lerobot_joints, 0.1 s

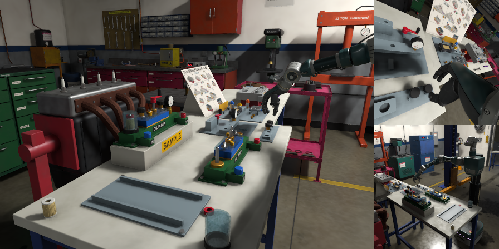R joints 93 94 -112 82 -112 41 -138, 437 -652 80, -1 1 -100, 77 -64 -1, 39, tips 15 20 124, 23 73 126, 6 74 125, -10 40 66, -22 39 60. Torso joints 726. Base. Camera 268 651 392, 41 -87 -28, -91 -42 -1
{"j1.pos": 93.0, "j2.pos": 94.0, "j3.pos": -111.5, "j4.pos": 81.5, "j5.pos": -112.0, "j6.pos": 40.8, "j7.pos": -138.5, "grip.pos": 40, "thumb_x.pos": 15.1, "thumb_y.pos": 20.0, "thumb_z.pos": 124.1, "index_x.pos": 23.4, "index_y.pos": 73.3, "index_z.pos": 125.6, "middle_x.pos": 6.0, "middle_y.pos": 73.7, "middle_z.pos": 125.0, "ring_x.pos": -9.8, "ring_y.pos": 39.7, "ring_z.pos": 65.7, "little_x.pos": -21.6, "little_y.pos": 39.2, "little_z.pos": 60.1, "t1.pos": 725.9, "forward.pos": 0.0, "left.pos": 0.0, "turn_left.pos": 0.0}

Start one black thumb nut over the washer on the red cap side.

{"j1.pos": 92.4, "j2.pos": 93.8, "j3.pos": -112.0, "j4.pos": 81.2, "j5.pos": -112.4, "j6.pos": 39.3, "j7.pos": -138.3, "grip.pos": 40, "thumb_x.pos": 15.3, "thumb_y.pos": 20.1, "thumb_z.pos": 124.6, "index_x.pos": 23.3, "index_y.pos": 73.1, "index_z.pos": 125.7, "middle_x.pos": 6.8, "middle_y.pos": 73.4, "middle_z.pos": 125.4, "ring_x.pos": -9.8, "ring_y.pos": 39.7, "ring_z.pos": 65.7, "little_x.pos": -21.4, "little_y.pos": 39.3, "little_z.pos": 59.7, "t1.pos": 726.0, "forward.pos": 0.0, "left.pos": 0.0, "turn_left.pos": 0.0}
